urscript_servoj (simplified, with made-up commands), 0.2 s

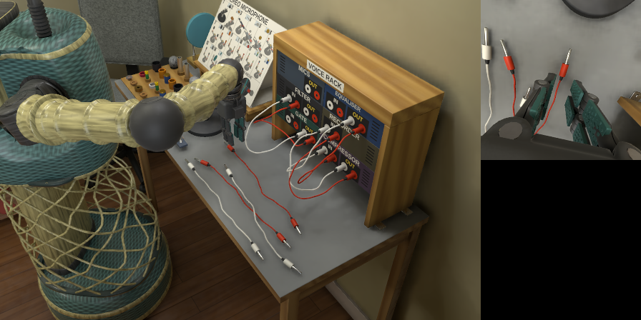R joints 111 27 70 118 -79 -75 -44, 600 20 874, 3 -4 -100, 76 65 0, 28. Torso joints 529. Camera 834 -1209 1827, -13 75 -65, 99 15 -3
servoj([1.9426, 0.4712, 1.2228, 2.0558, -1.3873, -1.3111, -0.7766])
rq_move(192)
set_torso([0.529])

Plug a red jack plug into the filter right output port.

servoj([1.9404, 0.4731, 1.2240, 2.0589, -1.3922, -1.3097, -0.7706])
